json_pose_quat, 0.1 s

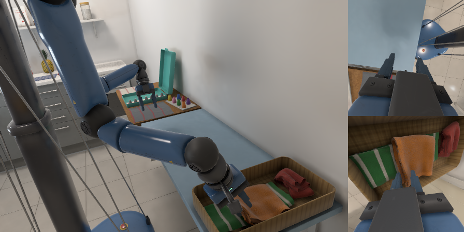R 422 -511 61, 47 0 -89, 89 0 47, 26. L 365 230 111, 0 -42 -91, -100 0 0, 60. Base. Camera 144 -899 540, 27 88 -40, 93 -34 -11
{"right": {"position": [0.422, -0.511, 0.061], "rotation": [0.170, 0.687, 0.686, 0.169], "gripper": 0.026}, "left": {"position": [0.365, 0.230, 0.111], "rotation": [0.153, 0.691, -0.690, 0.151], "gripper": 0.060}, "base": [0.000, 0.000, 0.000]}

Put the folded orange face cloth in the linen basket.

{"right": {"position": [0.411, -0.511, 0.098], "rotation": [0.125, 0.697, 0.695, 0.125], "gripper": 0.036}}
